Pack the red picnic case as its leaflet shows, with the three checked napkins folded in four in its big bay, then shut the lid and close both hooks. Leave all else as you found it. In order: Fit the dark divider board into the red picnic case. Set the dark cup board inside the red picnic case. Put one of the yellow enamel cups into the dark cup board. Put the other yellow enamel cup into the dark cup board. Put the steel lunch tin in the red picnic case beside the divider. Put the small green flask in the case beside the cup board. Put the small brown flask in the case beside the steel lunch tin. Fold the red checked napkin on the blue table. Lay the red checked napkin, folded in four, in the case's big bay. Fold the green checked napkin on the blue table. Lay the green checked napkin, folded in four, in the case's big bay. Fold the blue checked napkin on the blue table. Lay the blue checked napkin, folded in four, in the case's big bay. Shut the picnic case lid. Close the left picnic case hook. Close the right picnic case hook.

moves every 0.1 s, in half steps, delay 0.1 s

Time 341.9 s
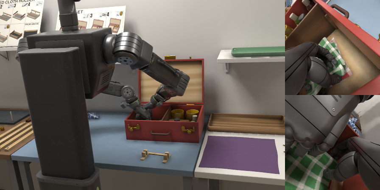C517 R491661647490599503404490528022t513522604i520556605m505557605r492534555l482533550e529592574 L487661625484599505406483528022t513478604i520444605m505443605r492466554l482468550e404588626

R499496498 L498494499
R499494498 L499494498
R499492498 L499492498
R499490496 L499490498
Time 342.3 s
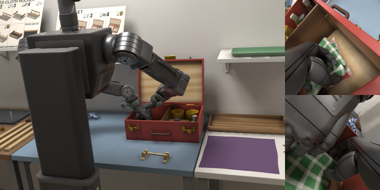C517 R491661647490599503404490528022t513522604i520556605m505557605r492534555l482533550e530591574 L488661625484599505406483528022t513478604i520444605m505443605r492466555l482468550e404588626

R501488496 L499488498
R501484496 L499484498
R499478498 L499480498
R499472498 L499472498
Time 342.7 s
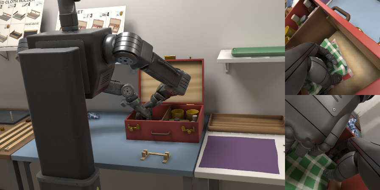C517 R492659646490599503404490528022t513522604i520556605m505557605r492534555l482533550e531591574 L488659625484599505406483528022t513478604i520444605m505443605r492466555l482468550e404587627

R499464498 L499464498
R501452498 L501452498
R503442497 L503442495
R503434497e528468496 L503434495
